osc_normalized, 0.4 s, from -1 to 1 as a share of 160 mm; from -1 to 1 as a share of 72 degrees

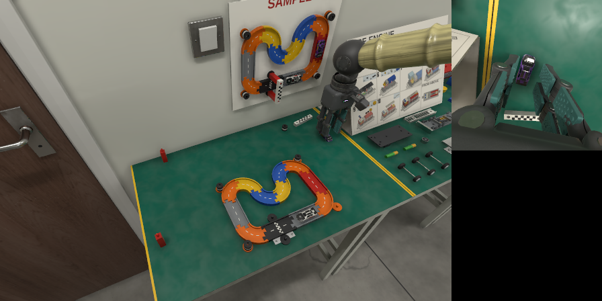R 800 -286 48, -1 0 -100, -17 98 0, 33. Base. Camera 260 127 583, 69 -9 -72, -18 -98 -5

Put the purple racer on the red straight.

[0.002, -0.010, -0.008, 0.000, 0.000, 0.000, 0.41, 0.000, 0.000, 0.000]
